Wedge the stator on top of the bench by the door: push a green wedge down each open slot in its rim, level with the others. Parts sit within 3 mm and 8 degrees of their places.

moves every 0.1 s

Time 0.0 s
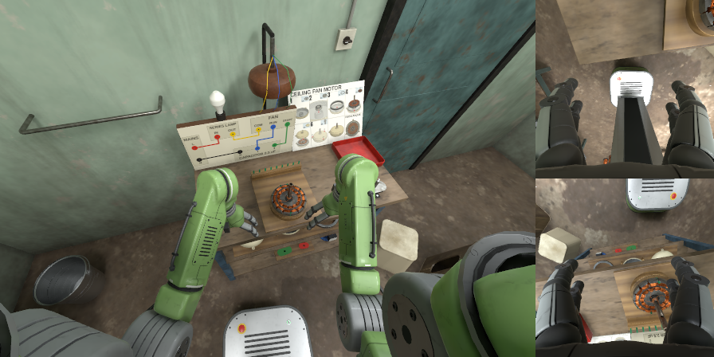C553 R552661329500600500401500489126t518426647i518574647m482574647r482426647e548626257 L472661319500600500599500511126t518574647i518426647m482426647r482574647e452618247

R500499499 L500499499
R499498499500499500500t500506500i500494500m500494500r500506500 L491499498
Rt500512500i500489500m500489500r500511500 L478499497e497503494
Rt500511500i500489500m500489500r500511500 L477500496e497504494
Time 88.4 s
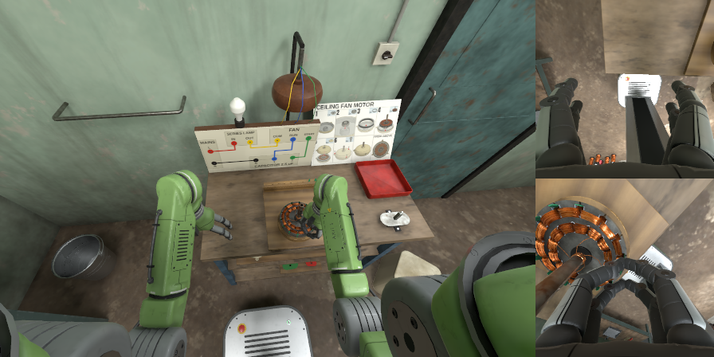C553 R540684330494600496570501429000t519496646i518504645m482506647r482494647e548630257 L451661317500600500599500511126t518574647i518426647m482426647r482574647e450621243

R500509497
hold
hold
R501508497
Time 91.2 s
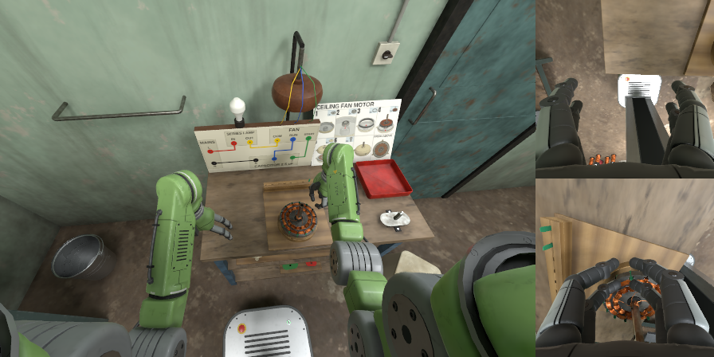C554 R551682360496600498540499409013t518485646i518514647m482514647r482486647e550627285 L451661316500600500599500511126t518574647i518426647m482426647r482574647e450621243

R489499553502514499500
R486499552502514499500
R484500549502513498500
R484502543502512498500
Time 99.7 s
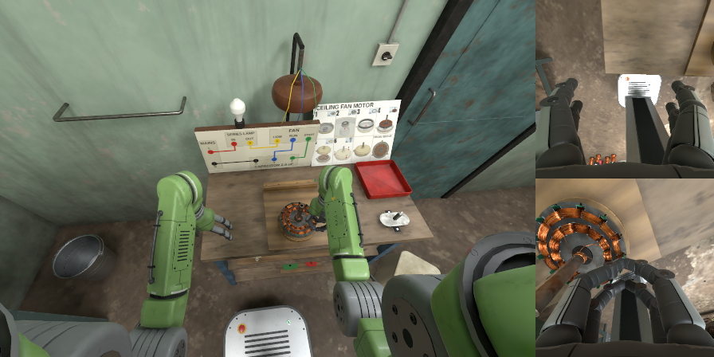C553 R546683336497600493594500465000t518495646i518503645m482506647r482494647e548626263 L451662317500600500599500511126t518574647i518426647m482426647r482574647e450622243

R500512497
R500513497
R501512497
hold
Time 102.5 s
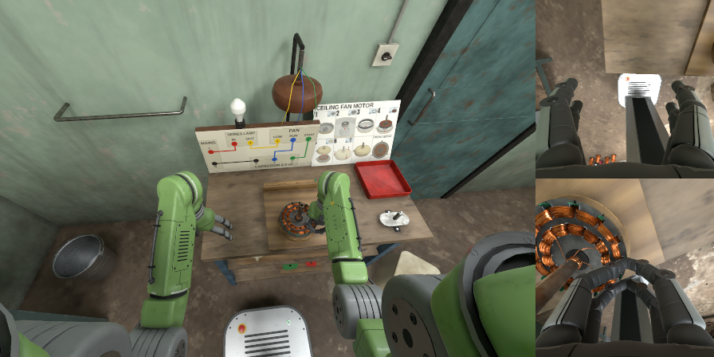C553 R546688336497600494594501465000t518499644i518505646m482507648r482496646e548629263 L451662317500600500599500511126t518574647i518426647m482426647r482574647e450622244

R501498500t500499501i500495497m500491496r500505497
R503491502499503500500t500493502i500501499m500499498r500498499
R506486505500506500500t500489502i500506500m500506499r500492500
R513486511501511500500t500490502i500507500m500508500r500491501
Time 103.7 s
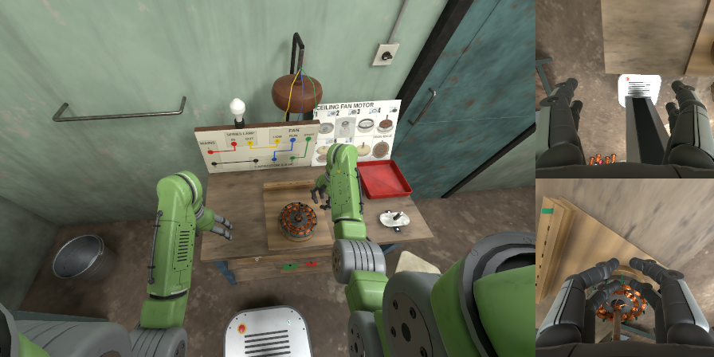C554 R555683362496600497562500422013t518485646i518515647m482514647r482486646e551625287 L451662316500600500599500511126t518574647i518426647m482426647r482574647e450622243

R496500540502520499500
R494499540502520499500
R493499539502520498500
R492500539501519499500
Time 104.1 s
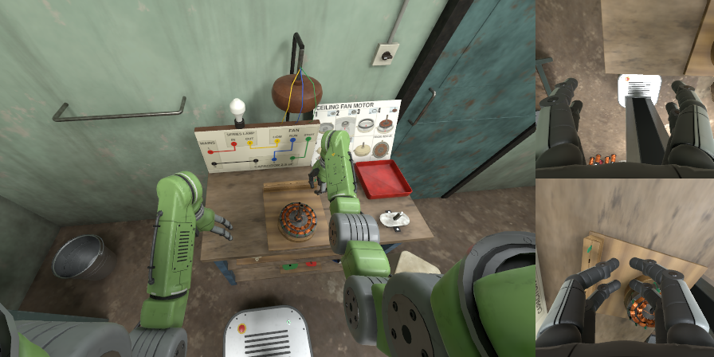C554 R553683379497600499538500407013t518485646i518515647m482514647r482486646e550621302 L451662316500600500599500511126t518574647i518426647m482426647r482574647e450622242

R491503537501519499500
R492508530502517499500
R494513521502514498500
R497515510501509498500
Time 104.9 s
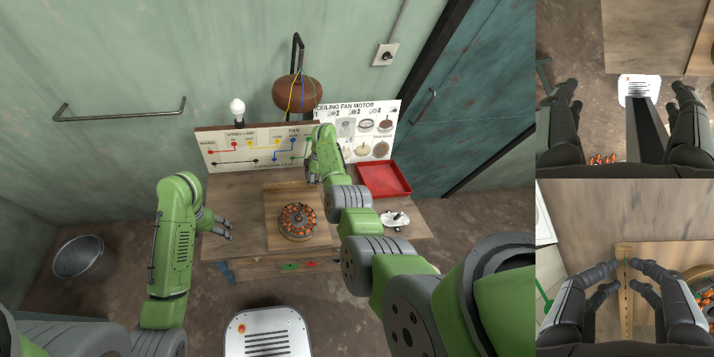C554 R549690393500600500510500400013t518485646i518515647m482514647r482486646e549614316 L451662316500600500599500511126t518574647i518426647m482426647r482574647e450622242

hold
Rt500502500i500497500m500497500r500502500
Rt500505500i500495500m500494500r500505500
hold
R500499499t500505500i500495500m500494500r500505500
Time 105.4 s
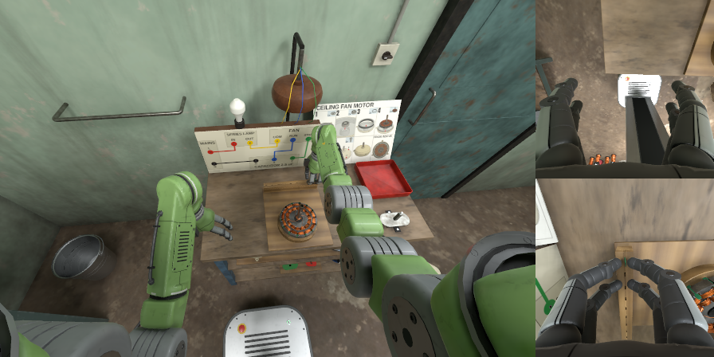C554 R549690393500600500510500401006t518489646i518511647m482510647r482489647e549614316 L451662316500600500599500511126t518574647i518426647m482426647r482574647e450622242

Rt500505500i500495500m500494500r500505500
Ri500495500r500505500
R500498499t500501500i500499500m500498499r500501500
R500490499t500510495i500484492m500484491r500515492
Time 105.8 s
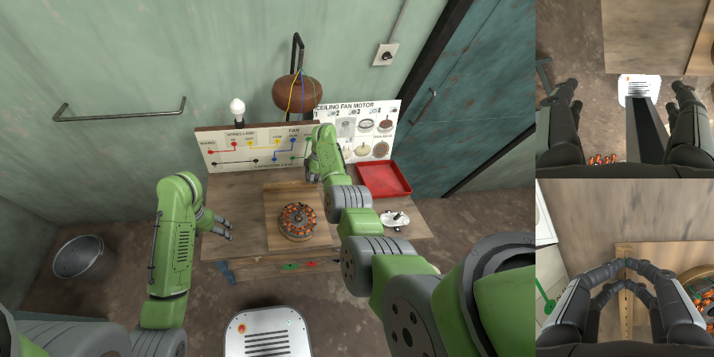C554 R549690393500600500510500401000t518493647i518508647m482506648r482492647e549614316 L451662316500600500599500511126t518574647i518426647m482426647r482574647e450622242

R500482497500498500500t500520488i500471481m500470480r500529481
R501478492500491500500t500526482i500463472m500462471r500537472
R502481486500485500500i500464474m500463473r500536474
R503485481500482500500t500525484
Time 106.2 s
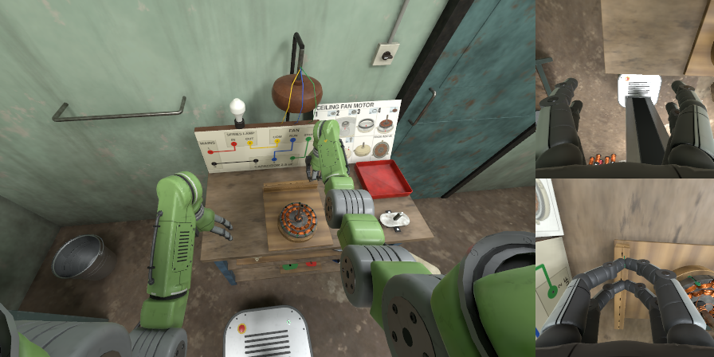C554 R550683391500600501518501402000t518495645i518506645m482504645r482494645e549615312 L451662316500600500599500511126t518574647i518426647m482426647r482574647e450622242

R503490477500481500500
R504494475500480500500
R504497474499481500500
R504499474499481500500
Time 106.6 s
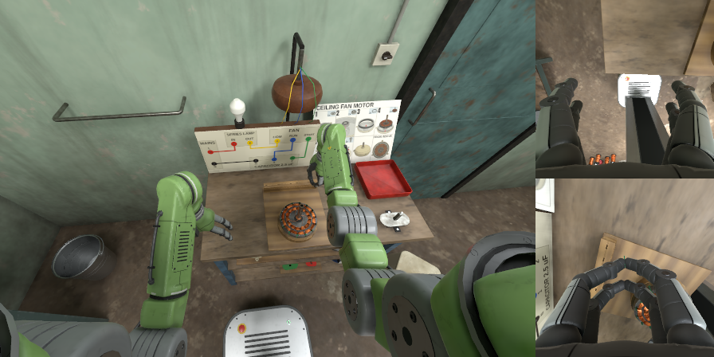C554 R551679381500600501547501412000t518495645i518506645m482504645r482494645e549620303 L451662316500600500599500511126t518574647i518426647m482426647r482574647e450622242

R503499474499481500500
R503499475500481500500
R502500475500481500500
R502500474499481500500
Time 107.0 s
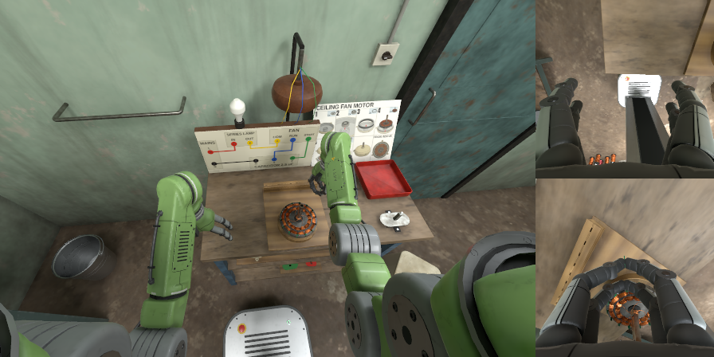C554 R553679371499600501569501428000t518495645i518506645m482504645r482494645e550623293 L451662316500600500599500511126t518574647i518426647m482426647r482574647e450622242

R501500474499481499500
R500500475500481499500
R499500476500481500500
R500499476499481500500
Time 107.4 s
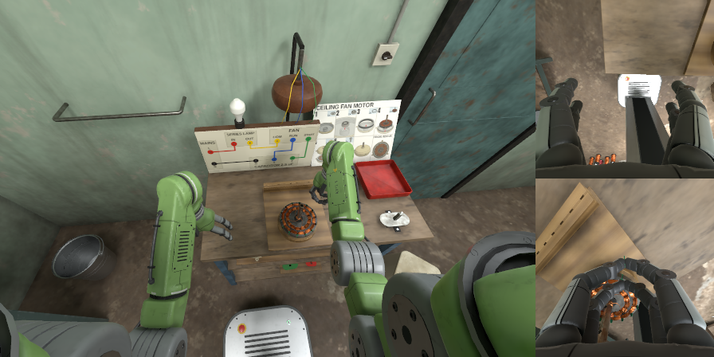C554 R553679361500600501586501449000t518495645i518506645m482504645r482494645e549625283 L451662316500600500599500511126t518574647i518426647m482426647r482574647e450622243

R500499476499481500500
R499500476499481500500
R497500476500481500500
R494500478500481500500
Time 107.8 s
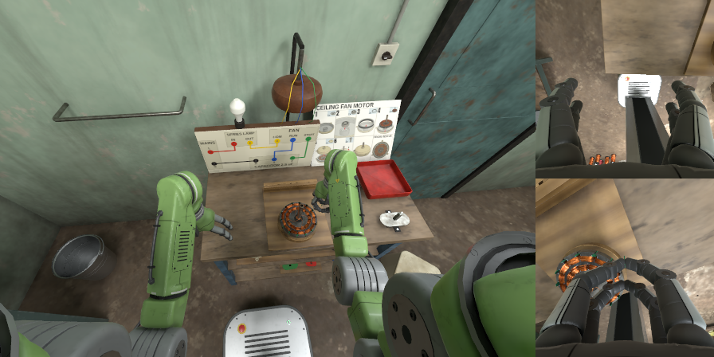C553 R553679351500600501597500474000t518495645i518506645m482504645r482494645e549625274 L451662316500600500599500511126t518574647i518426647m482426647r482574647e450622243

R492500479500481500500
R492503481499481500500
R493506484499482500500
R495509490500487500500
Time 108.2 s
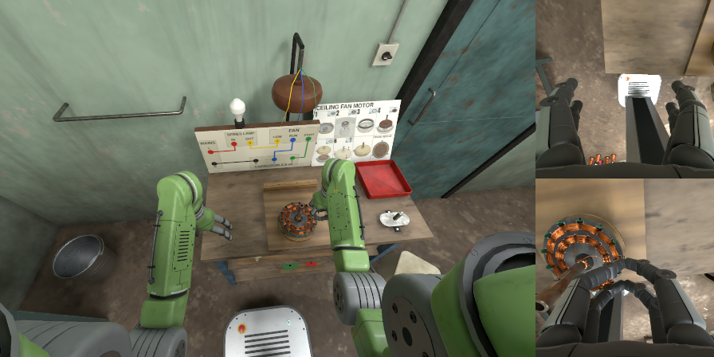C553 R550681344500600500600500501000t518495645i518506645m482504645r482494645e548625267 L451662316500600500599500511126t518574647i518426647m482426647r482574647e450622243

R498509495500492500500
R500507498500496501500
hold
R500500499500500500500
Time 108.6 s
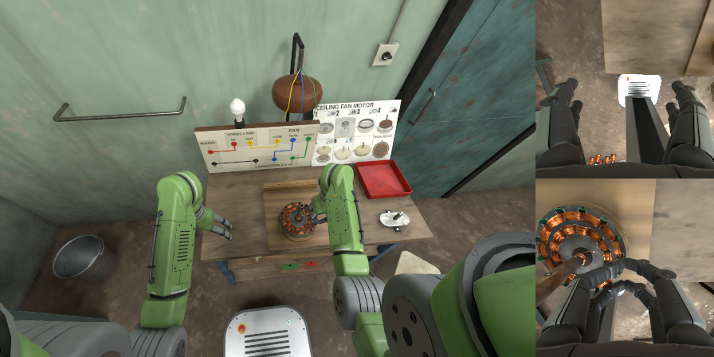C553 R549684343499600500600501509000t518495645i518506645m482504645r482494645e548626266 L451662316500600500599500511126t518574647i518426647m482426647r482574647e450622243

hold
hold
R499501499
R499502499
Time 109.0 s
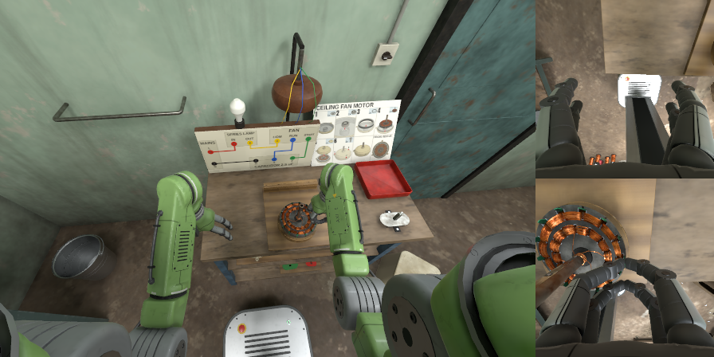C553 R549684343500600500600500509000t518495645i518506645m482504645r482494645e548626266 L451662316500600500599500511126t518574647i518426647m482426647r482574647e450622243

R499502499
hold
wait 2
R500500499
R500501499
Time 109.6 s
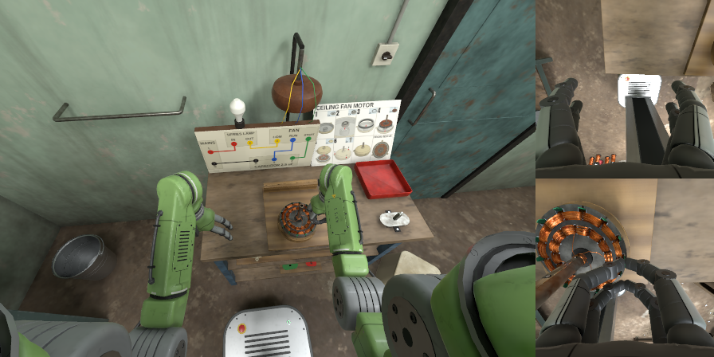C553 R549684343500600500600500509000t518495645i518506645m482504645r482494645e548627266 L451662316500600500599500511126t518574647i518426647m482426647r482574647e450622243

R500503500
R500504499
R500506499
R499506498
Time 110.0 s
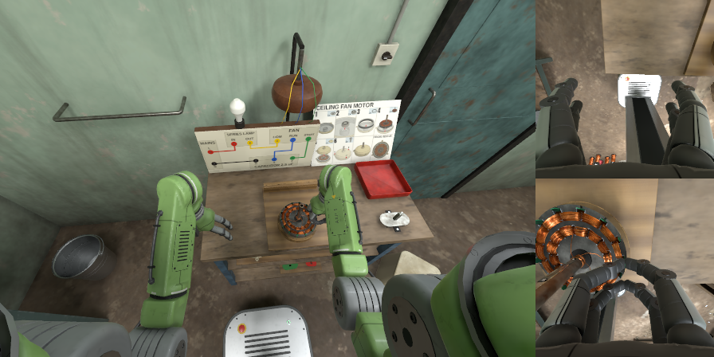C553 R549686343500600500600500509000t518495645i518506645m482504645r482494645e548627266 L451662316500600500599500511126t518574647i518426647m482426647r482574647e450622243

R499505498
hold
R500503498
hold
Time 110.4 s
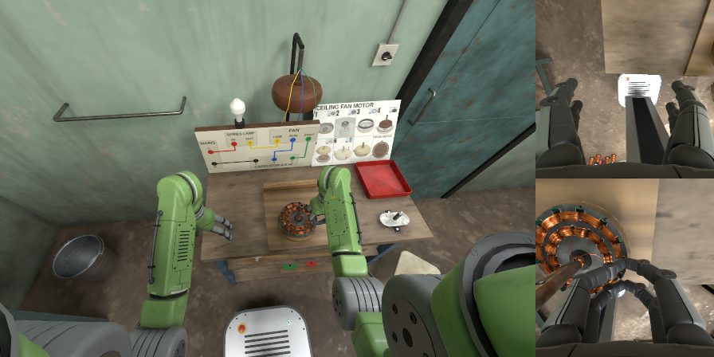C553 R548687343500600501600500509000t518495645i518506645m482504645r482494645e548628266 L451662317500600500599500511126t518574647i518426647m482426647r482574647e450622243

Rt500518490i500471482m500471482r500528483
R500501498t500506497i500489495m500489495r500511495
R500499499499500500500t500499500i500500501m500501500r500499500
R500498499498500500500t500499500i500501500
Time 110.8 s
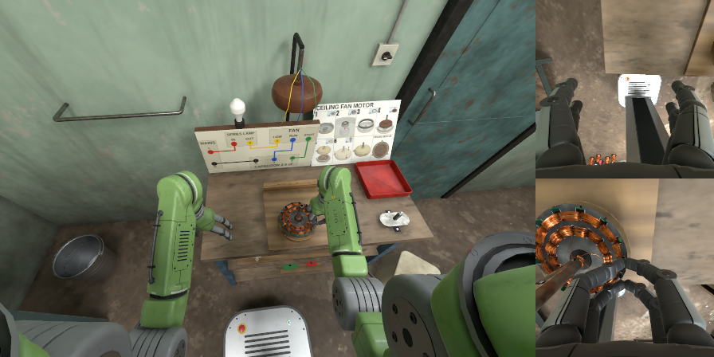C553 R548686343500600501600500509000t518493645i518506646m482505646r482493646e548627266 L451662317500600500599500511126t518574647i518426647m482426647r482574647e450622243

R500496499496500500500t500499500i500502500m500501500r500499500
R500491500494500500500t500499499i500502499m500501499r500499499
R500486500493500499500t500496500i500505500m500505500r500497500
R500488500t500494500i500505500m500507500r500496500
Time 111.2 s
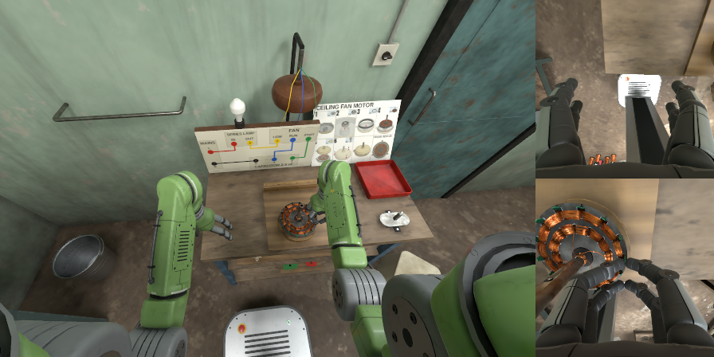C553 R548683343500600493600501509002t518491645i518509646m482507646r482491645e548625270 L451662316500600500599500511126t518574647i518426647m482426647r482574647e450622243

Rt500496501r500496501
Rt500498501r500497501
Rt500499501
Rt500501501i500498501m500498501r500502501
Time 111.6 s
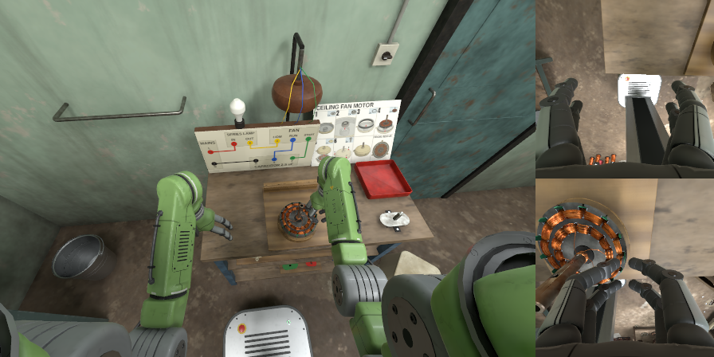C553 R549682343500600492600500509010t518487646i518513646m482513646r482487646e548624271 L451662316500600500599500511126t518574647i518426647m482426647r482574647e450622243

Rt500505500i500496500m500496500r500505500
Ri500496500m500495500
Rt500505500i500495500m500495500r500506500
Rt500505500i500496500m500495500r500505500
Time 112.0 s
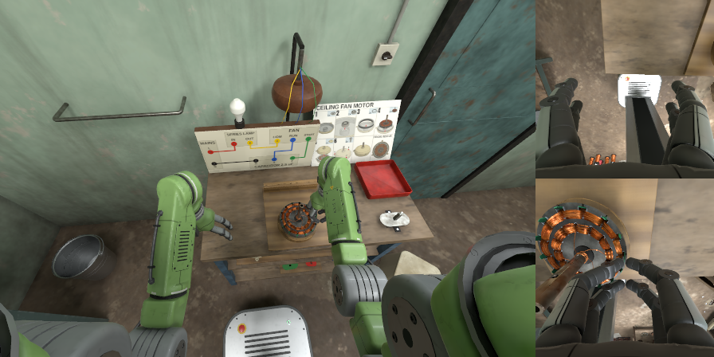C553 R549682343500600492600500509000t518492647i518509647m482508647r482493647e548624271 L451662316500600500599500511126t518574647i518426647m482426647r482574647e450622243

Ri500495500m500495500
Rt500503499i500495498m500494498r500506498
R500502498t500512494i500482491m500481491r500519490
R501505498t500507497i500489496m500489495r500512495
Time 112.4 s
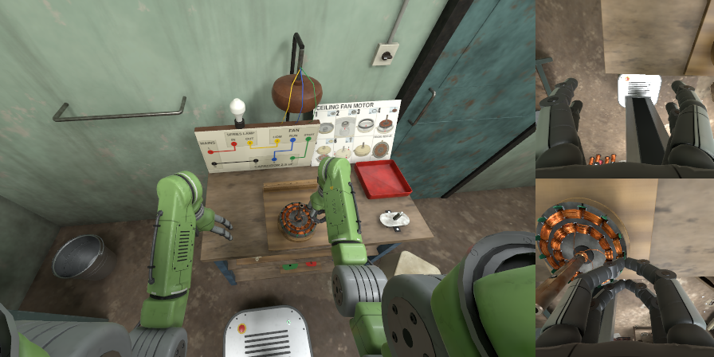C553 R549683343500600492600500509000t518495646i518506646m482506647r482495647e548624271 L451662316500600500599500511126t518574647i518426647m482426647r482574647e450622243

Rt500504498i500495498m500494497r500507497
Rt500504498i500494497m500491496r500510496
hold
R500501499
R500502499
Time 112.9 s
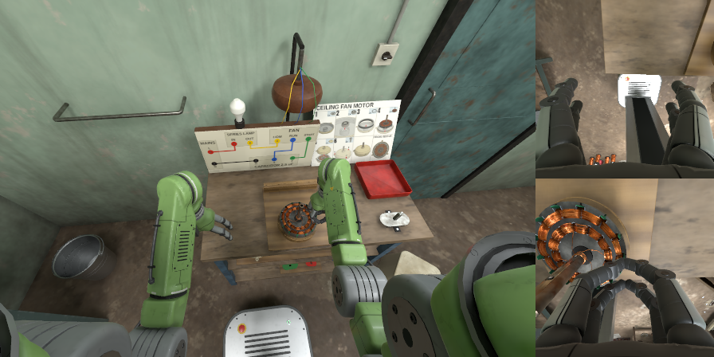C553 R549683343500600492600500509000t518496646i518504645m482506647r482495647e548624271 L451662317500600500599500511126t518574647i518426647m482426647r482574647e450622243

R500504498
R500507497i500494498
R500511497
R501512497
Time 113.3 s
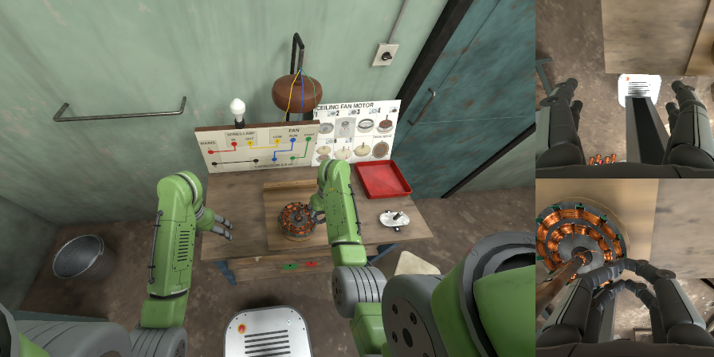C553 R549684343500600493600500509000t518497645i518504645m482506647r482495647e548625271 L451662317500600500599500511126t518574647i518426647m482426647r482574647e450622243

R501512496
hold
hold
hold
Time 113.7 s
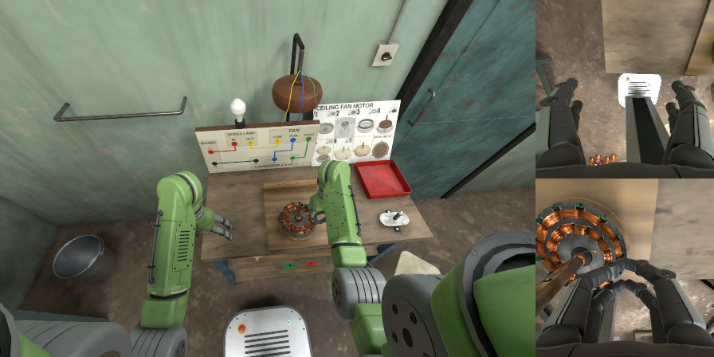C553 R549684344500600494600500509000t518497645i518504644m482506647r482495647e548625271 L451662317500600500599500511126t518574647i518426647m482426647r482574647e450622244

R500504498t500502500i500497499m500495498r500505498
R500499499t500499500i500499500m500499500r500501500
R500498499i500501500m500501500r500499500
Rt500495500i500505501m500505500r500494500
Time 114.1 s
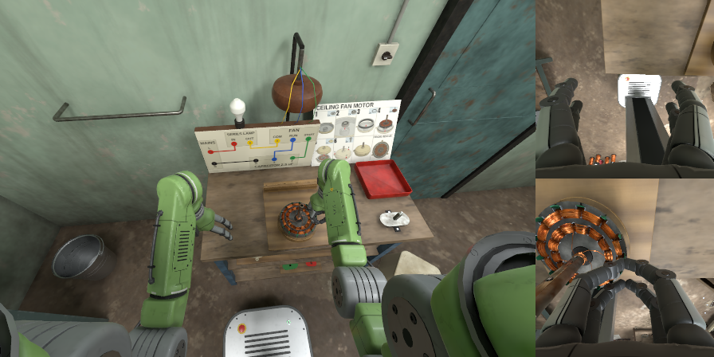C553 R549684343500600492600500509000t518496645i518504645m482507647r482494648e548625270 L451662316500600500599500511126t518574647i518426647m482426647r482574647e450622243

R500502499t500494500i500506500m500505499r500494499
R500504499t500491501i500510501m500507499r500492499
R500504499i500507501m500505500r500495500
R500503499m500503500r500497500
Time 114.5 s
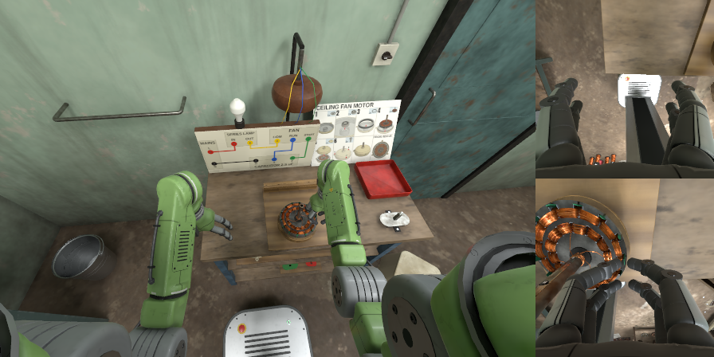C553 R549685343500600492600500509009t518487646i518513645m482514646r482486647e548625271 L451662316500600500599500511126t518574647i518426647m482426647r482574647e450622243

R500502499t500499501
Ri500501501
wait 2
Rt500503500i500498500m500497500r500503500
Rt500505500i500495500m500495500r500505500
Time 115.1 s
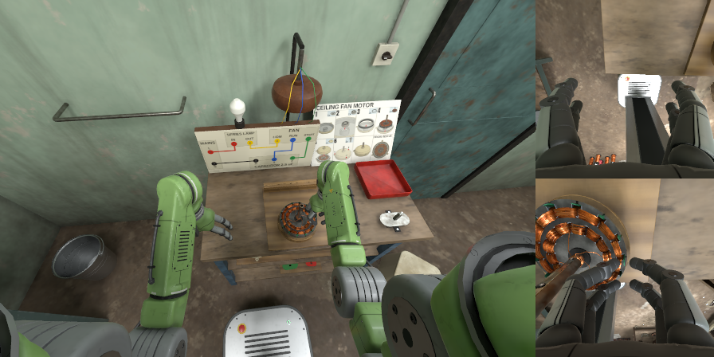C553 R549686343500600492600500509013t518486647i518515647m482515647r482486647e548625271 L451662316500600500599500511126t518574647i518426647m482426647r482574647e450622243

Rt500505500i500495500r500505500
Rt500505500i500495500m500495500r500505500
Rt500505500i500495500m500495500r500505500
Rt500504500i500495500m500495500r500505500
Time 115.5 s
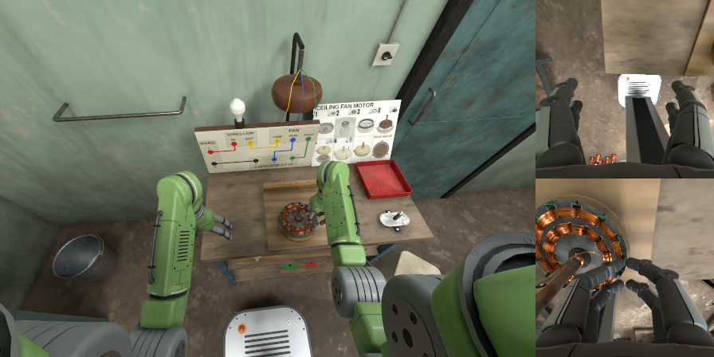C553 R549686343500600492600500509000t518493647i518509647m482508647r482492647e548625271 L451662316500600500599500511126t518574647i518426647m482426647r482574647e450622243

R500500500t500502499i500498499m500498499r500503499
R500500502t500506497i500492496m500493496r500508496
R500501504t500510495i500486493m500487493r500513493
R500502506t501511494i500484492m500485492r500515492
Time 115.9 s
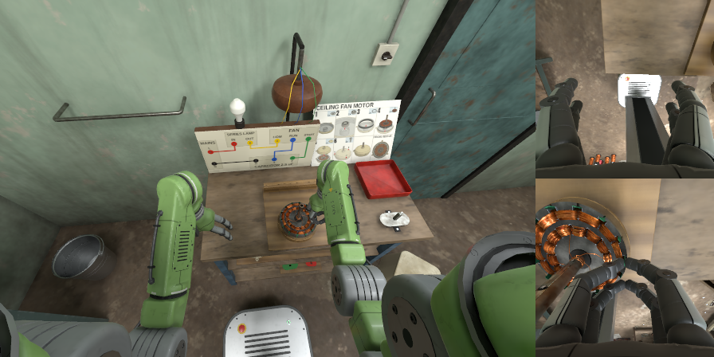C553 R549686344500600492600500509000t518494647i518507646m482506646r482495646e548625272 L451662316500600500599500511126t518574647i518426647m482426647r482574647e450622243

R500502506t501512494m500485492r500515492
R500502505m500485493
hold
R501500500
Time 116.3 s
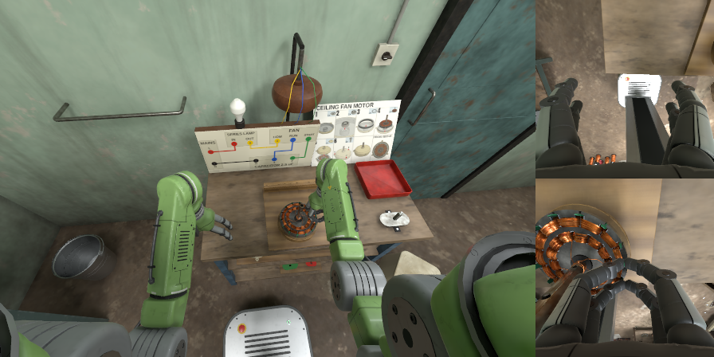C553 R548687346500600492600500509000t518494646i518506646m482506645r482495646e548625274 L451662317500600500599500511126t518574647i518426647m482426647r482574647e450622243

R502499497
R502499495
R502499494
R501499494
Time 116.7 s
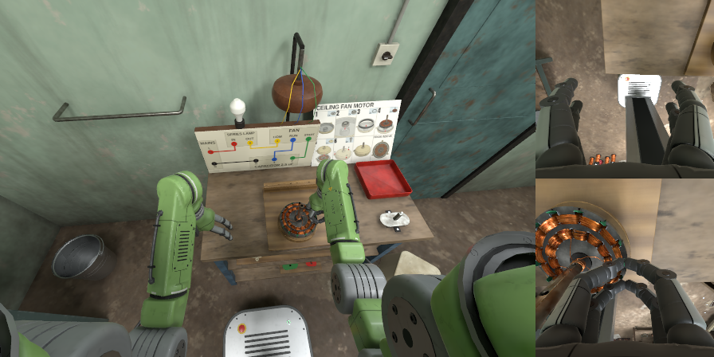C554 R549686344500600492600500509000t518494646i518506646m482506646r482495646e548625272 L451662316500600500599500511126t518574647i518426647m482426647r482574647e450622243

R501499495
hold
hold
hold
